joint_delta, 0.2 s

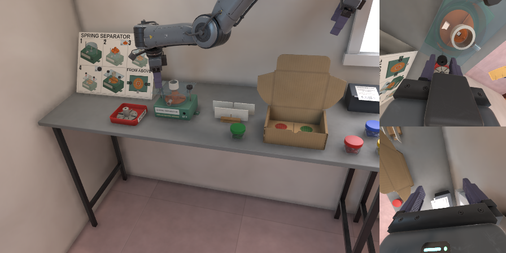R joints -10 12 -38 141 5 -105 150, 304 -57 335, 28 19 -94, 89 -43 17, 94. L joints 15 29 42 55 -65 -79 -73, 390 623 136, 0 0 -100, -100 -1 0, 37. Torso joints 620. Base. Camera -763 559 697, 82 -4 -57, -9 -99 -7

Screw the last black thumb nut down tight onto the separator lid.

L506452561550565431616500 B500500500
